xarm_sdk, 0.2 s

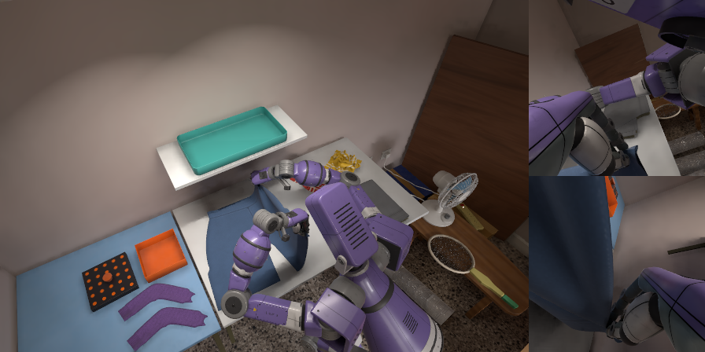R 730 -187 134, 52 -31 -79, 59 81 7, 0, tips 15 39 125, 22 55 126, 3 52 127, -12 47 122. L 345 -30 253, -27 -22 -94, 11 96 -25, 0, tips 16 -32 124, 21 -47 124, 3 -45 125, -12 -47 122. Base. Camera 6 583 1329, 44 -51 -74, -78 -63 -3
right.set_servo_cartesian([730.1, -186.9, 134.4, 175.0, 37.1, 140.8])
right.set_gripper_position(0)
right.move_thumb(14.7, 39.4, 124.7)
right.move_index(21.8, 55.5, 125.6)
right.move_middle(3.4, 52.0, 126.7)
right.move_ring(-12.4, 47.0, 122.0)
left.set_servo_cartesian([344.9, -30.4, 252.7, -164.9, -13.6, 169.6])
left.set_gripper_position(0)
left.move_thumb(15.6, -31.9, 123.7)
left.move_index(21.2, -46.7, 124.5)
left.move_middle(3.4, -45.4, 125.1)
left.move_ring(-12.4, -47.0, 121.8)
base.move(0.0, 0.0, 0.0)

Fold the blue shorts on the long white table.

right.set_servo_cartesian([731.5, -185.3, 133.6, 175.2, 37.1, 140.9])
right.move_thumb(20.2, 78.9, 102.3)
right.move_index(19.3, 33.1, 114.5)
right.move_middle(5.6, 36.7, 118.5)
left.set_servo_cartesian([346.1, -28.7, 252.8, -164.8, -13.6, 169.6])
left.move_thumb(19.6, -69.1, 105.8)
left.move_index(17.7, -24.7, 112.7)
left.move_middle(5.5, -36.0, 118.9)
left.move_ring(-12.4, -47.1, 121.9)
base.move(8.4, 19.7, 0.0)
